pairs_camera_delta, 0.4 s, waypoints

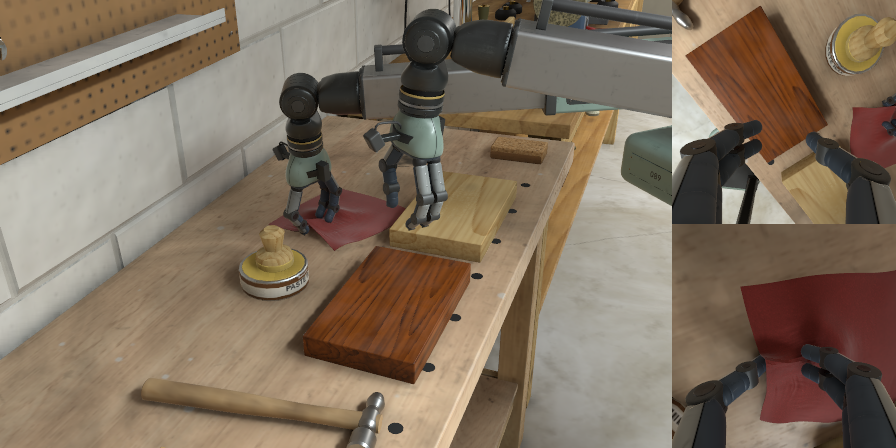R -40 -7 1284, 7 81 59, 67 -47 57, 35, tips 0 -25 146, 12 27 146, -12 27 146. L 99 -23 1015, -8 87 49, -50 -46 74, 48, tips 0 33 146, 12 -32 147, -12 -32 147. Camera 615, -5 -88 -47

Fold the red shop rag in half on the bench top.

R: position x=+0 y=+1 z=+3 rotation rx=-6.7 ry=-0.7 rz=+0.4 grip=-1 thumb thumb_x=+0 thumb_y=-1 thumb_z=-1 index index_x=+0 index_y=+0 index_z=+0 middle middle_x=+0 middle_y=+0 middle_z=+0 | L: position x=+0 y=+0 z=+0 rotation rx=+0.1 ry=+0.4 rz=+0.1 grip=+1 thumb thumb_x=+0 thumb_y=+0 thumb_z=+0 middle middle_x=+0 middle_y=+0 middle_z=+0
